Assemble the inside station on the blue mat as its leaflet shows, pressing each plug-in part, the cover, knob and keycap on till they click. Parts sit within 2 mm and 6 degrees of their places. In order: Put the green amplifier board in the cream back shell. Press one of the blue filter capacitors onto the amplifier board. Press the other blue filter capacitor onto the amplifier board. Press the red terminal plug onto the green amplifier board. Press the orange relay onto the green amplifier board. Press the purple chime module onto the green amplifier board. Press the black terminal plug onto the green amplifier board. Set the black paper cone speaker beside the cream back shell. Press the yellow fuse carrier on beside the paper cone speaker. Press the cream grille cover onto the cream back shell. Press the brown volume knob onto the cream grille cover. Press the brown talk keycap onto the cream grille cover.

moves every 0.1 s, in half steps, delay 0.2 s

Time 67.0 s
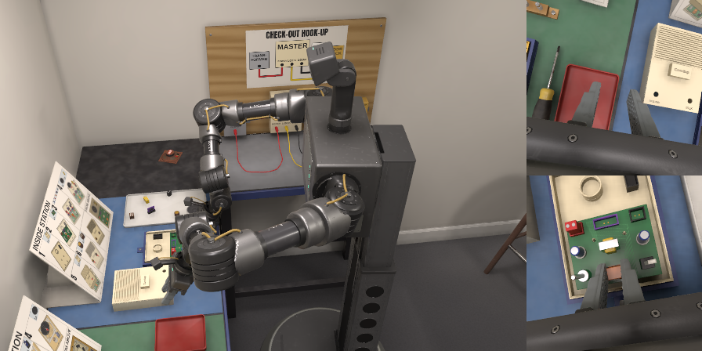C539 R436839573450586493486500599018e453747628 L427810488453588494487500599036e471719440

R498514501
R499504503
R498498501
R500494500
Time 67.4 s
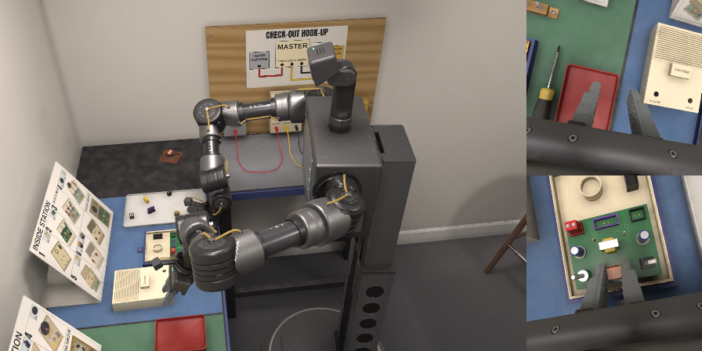C539 R436839573451587493486500599018e453747628 L427810488453588494487500599036e471719440

R500492500
hold
hold
hold
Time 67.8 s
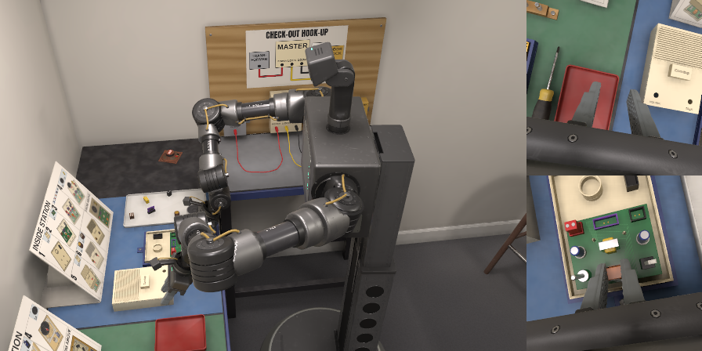C539 R436838573452587493486500599018e452746628 L427810488453588494487500599036e471719440

R500502500
R500506500501500502510
R501504502501500502508
hold
